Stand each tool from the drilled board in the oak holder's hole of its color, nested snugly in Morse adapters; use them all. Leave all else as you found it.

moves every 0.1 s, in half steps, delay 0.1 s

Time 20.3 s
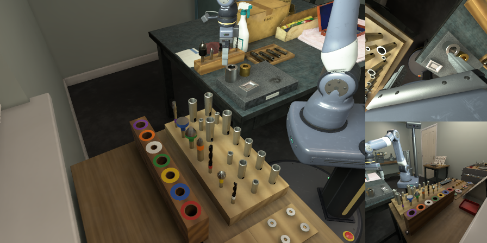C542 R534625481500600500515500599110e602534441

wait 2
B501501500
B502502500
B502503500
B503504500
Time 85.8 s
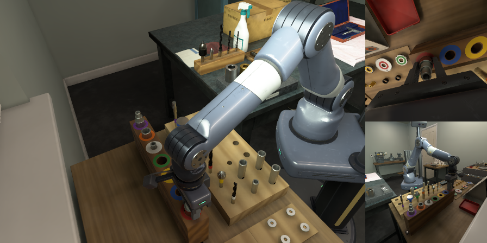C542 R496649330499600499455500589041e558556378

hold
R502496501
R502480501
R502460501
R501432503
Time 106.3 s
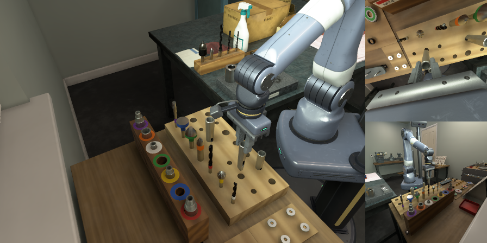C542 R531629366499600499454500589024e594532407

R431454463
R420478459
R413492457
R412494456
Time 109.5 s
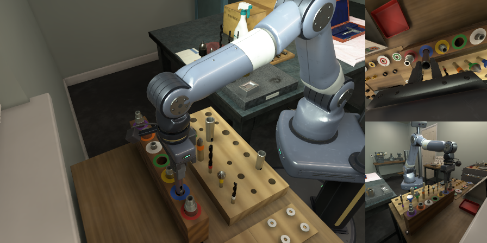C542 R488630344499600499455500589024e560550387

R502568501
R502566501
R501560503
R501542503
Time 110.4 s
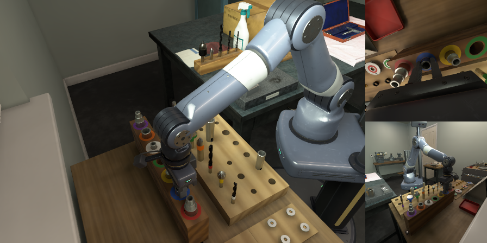C542 R488649344499600499455500589024e555554385

R503500502500500500510
hold
hold
hold
R501494503
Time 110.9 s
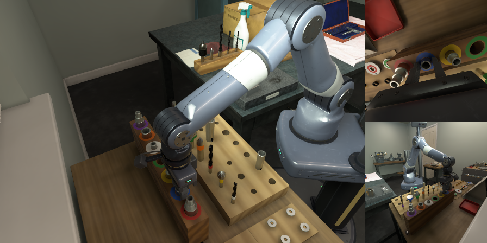C542 R489649344499600499455500589034e555554385

R501478503
R503462502
R513450506
R526450514
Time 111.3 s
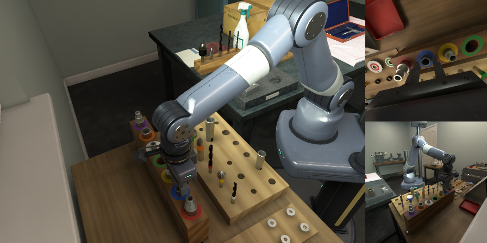C542 R489644345499600499455500589034e556553385

R553468529
R578492542
R591506548
R594510550501500498503
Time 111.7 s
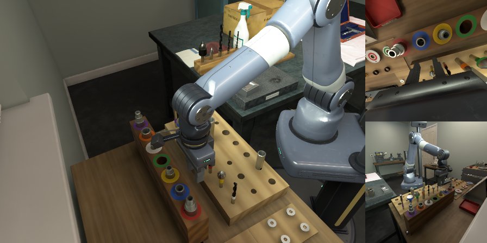C542 R504639352498600499455500589034e570542393

R594510550
R594510550
R597510552
R596510551
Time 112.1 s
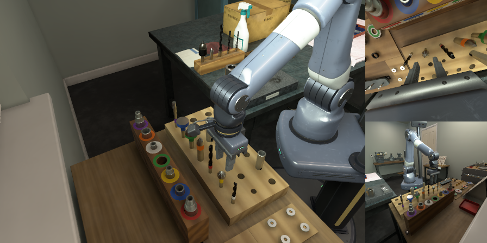C542 R525642363499600499455500589037e585535401

R594510550
R589512549
R581514544
R566516534
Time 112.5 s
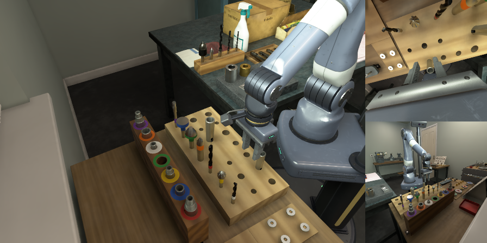C542 R542644372499600499455500589037e596532408

R543518522
R524516515
R510512506
hold
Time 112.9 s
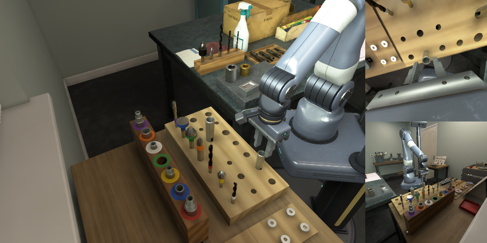C542 R551648376499600500455500589037e602531412

hold
R499500502
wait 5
R499500502
hold
hold
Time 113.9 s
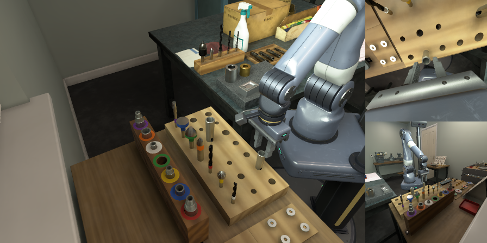C542 R550649376499600500455500589037e601531411

hold
R502514501
R502530501498498499500
R500532500
R500522500
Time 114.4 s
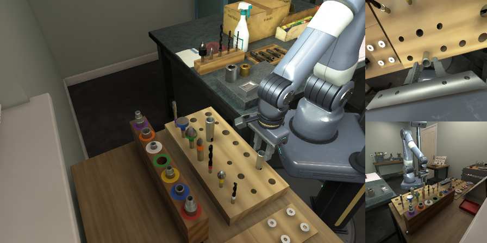C542 R551654376500600499454501589037e597532409

R502512501
hold
hold
R499500502500500500476
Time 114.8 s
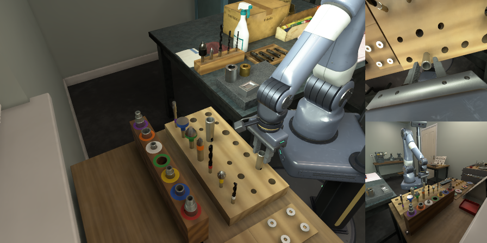C542 R551655376500600499454501589037e596532408

hold
hold
R502498501
hold
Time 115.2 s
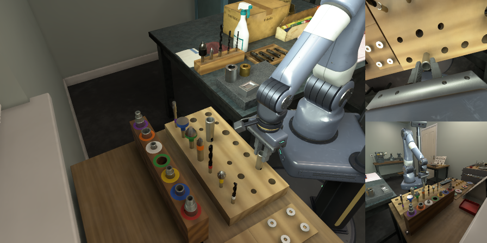C542 R551655376500600499454501589024e596532408

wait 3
R501480503
R501456503
R499426502
R495406504
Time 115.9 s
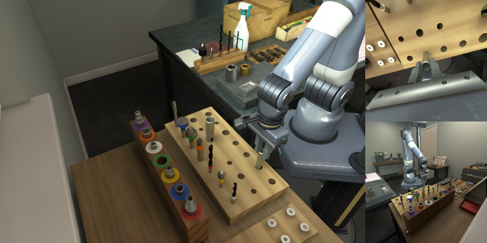C542 R551651376500600499454501589024e600531410

R480412520
R459428538
R441442553
R430450562
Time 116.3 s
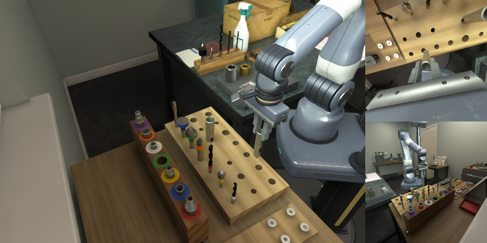C542 R546633380500600499454501589024e610531417

R428456566
R427456567
R426456569
R430460567
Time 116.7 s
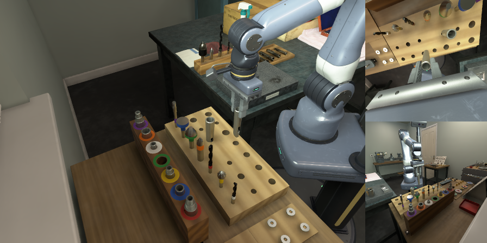C542 R531622394500600498454502589024e606531415

R435470561
R444484552
R458498537
R476506523
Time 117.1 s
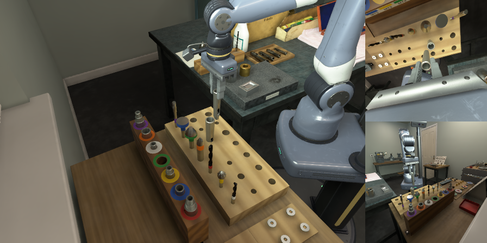C542 R517616407500600498454501589024e597532415

R491506511
R499504502
hold
R502500501
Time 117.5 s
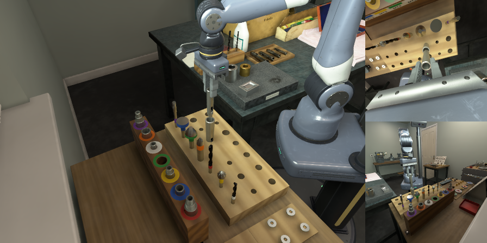C542 R514618410500600499454501589024e594532415

hold
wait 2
R503504499501502503500
R503508499
R503512499
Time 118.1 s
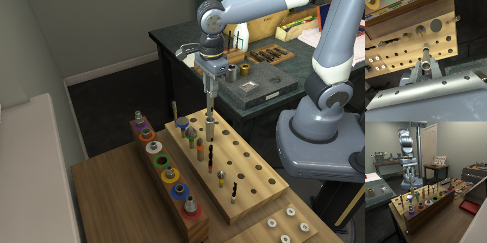C542 R514618410499600499455500589024e595532415

R502518501
R502532501
R502544501
R499558502
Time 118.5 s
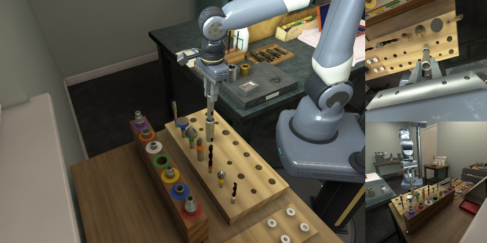C542 R514623410499600499455500589024e593532415

R499570502
R500568500
R500560500
R502542501
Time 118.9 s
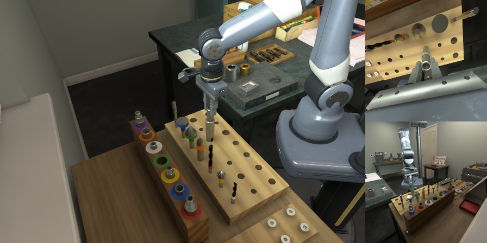C542 R514639409499600499455500589024e584534414

R502524501
R501510503
hold
hold
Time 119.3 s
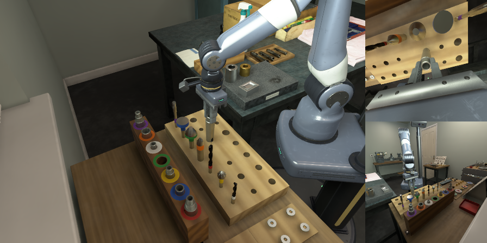C542 R514644410499600499455500589024e582534414

R502502501
R502502501502500501507
R502500501
R502500501500500500523
hold
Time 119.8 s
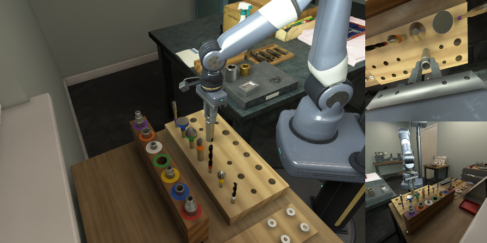C542 R514644410498600499455500589024e583534414

hold
hold
R502500501
R502512501
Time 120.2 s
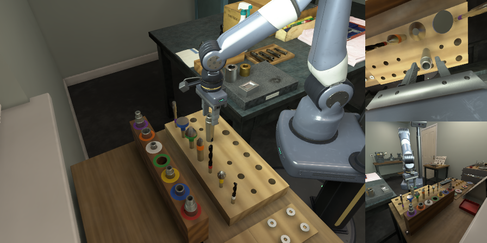C542 R514644410498600499455500589047e583534414

R501522503
R499524502
R500518500
R502510501
